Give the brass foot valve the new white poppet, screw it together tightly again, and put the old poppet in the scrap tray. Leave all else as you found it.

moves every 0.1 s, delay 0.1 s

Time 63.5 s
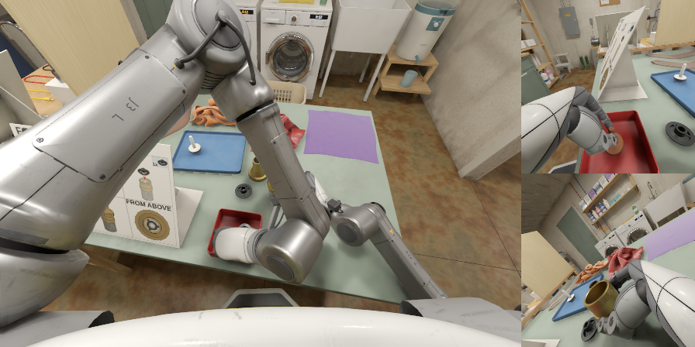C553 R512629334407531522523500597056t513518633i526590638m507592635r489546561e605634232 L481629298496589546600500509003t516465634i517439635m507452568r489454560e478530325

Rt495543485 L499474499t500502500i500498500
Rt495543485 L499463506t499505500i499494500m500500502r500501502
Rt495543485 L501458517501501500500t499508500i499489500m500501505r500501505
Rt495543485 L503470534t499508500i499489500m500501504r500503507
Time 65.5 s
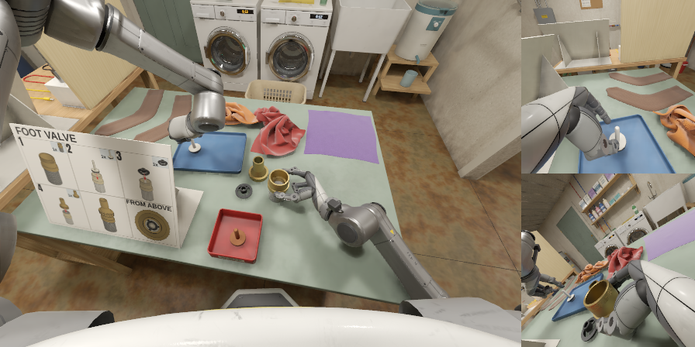C553 R513629334407531522523500597056t513518633i526589638m509592635r489546561e605634231 L436621382498587549600500504018t515473634i516425635m506453580r489457571e417514327

Rt495543485 L490501506
Rt496543486
Rt496543486
Rt496543486 Lt500499500
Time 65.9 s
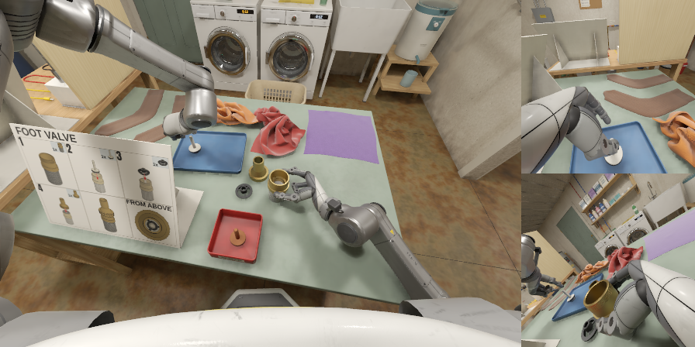C553 R513629334407531522523500597056t513518633i526589638m509592635r489546561e605634231 L433621384498587550600500504018t515473634i516425635m506453580r489457571e416515326

Rt496543485 L501505498t501496500i500504500
Rt496543485 L504512497t501495500
Rt496543485 L504517498t501496500i500505500
Rt496543486 L502517499t501496500i500505500
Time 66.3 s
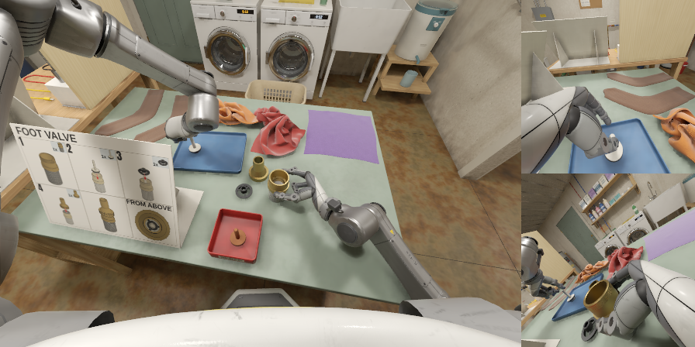C553 R513629334407531522523500597056t513518633i526589638m509592635r489546561e605634231 L434625384498587550600500504013t515469634i517428635m506453580r489457571e417517327

Rt496543486 L500512499i500505500
Rt496543486 Lt501497500i500505500
Rt496543485 L499500498t500497500i500505500
Rt496543486 Lt500496500i500505500
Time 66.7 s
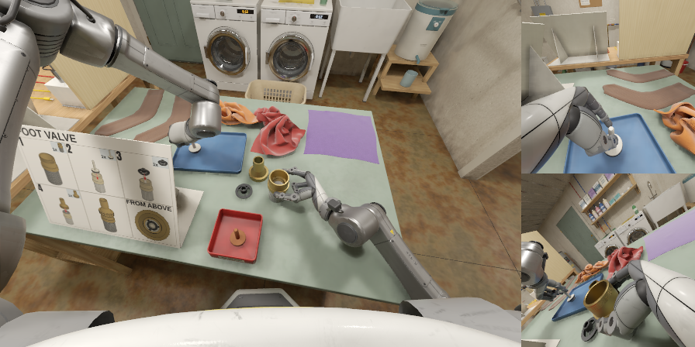C553 R513629334407531522523500597056t513518633i526589638m509592635r489546561e605634231 L435629384498587550600500504006t516466634i517434636m506453580r489457571e418521329

Rt496543486 Lt501496500i501506500
Rt497543486m497468490 Lt501496500i501506500
Rt497543486 Lt500499499i500502499
Rt497543486 L500499499t501494498i501506497m500500499r500500499
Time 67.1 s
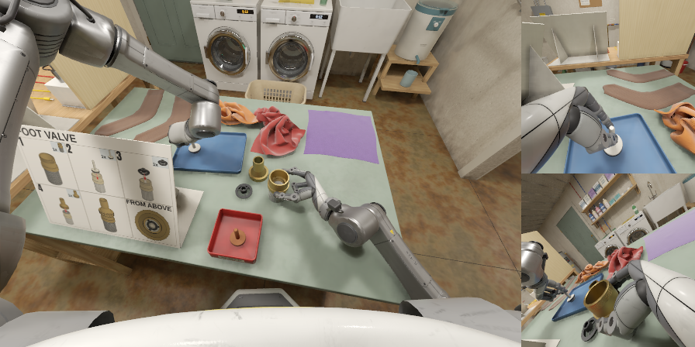C553 R513629334407531522523500597056t513518634i525589638m508592635r489546561e605634231 L435629384498587550600500504001t516463635i517438636m506453580r489457571e418521329

Rt497543486 L500491499500501500500t501490497i501509496m501500496r500500497
Rt497543486 L500478499t501488496i502511496
Rt497543486 L510470492500504500500t501489497i502510497m500500497r500500497
Rt497543486 L525470482500508500500t501489497m500500497r500500497
